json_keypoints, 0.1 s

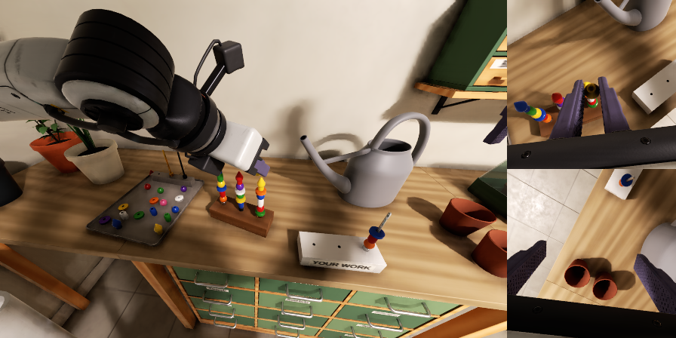R 392 -387 327, 0 0 -100, 94 34 0, 128. L 449 31 242, 61 -35 -71, -50 -87 0, 21. Base. Head 6 35. Camera 158 9 443, 81 9 -57, 10 -99 0
{"right": {"points": [392.2, -386.4, 447.4, 322.6, -411.7, 327.5, 461.9, -361.7, 327.4]}, "left": {"points": [376.1, 73.1, 327.5, 439.2, 13.4, 242.2, 459.7, 48.7, 242.4]}, "base": [0.0, 0.0, 0.000], "head": [0.104, 0.611]}

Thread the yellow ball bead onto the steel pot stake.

{"right": {"points": [392.2, -386.7, 447.3, 322.5, -411.9, 327.4, 461.8, -361.8, 327.3]}, "left": {"points": [365.9, 19.3, 321.6, 428.5, -38.6, 236.6, 440.3, -22.5, 236.6]}, "base": [-0.1, 0.0, 0.000]}
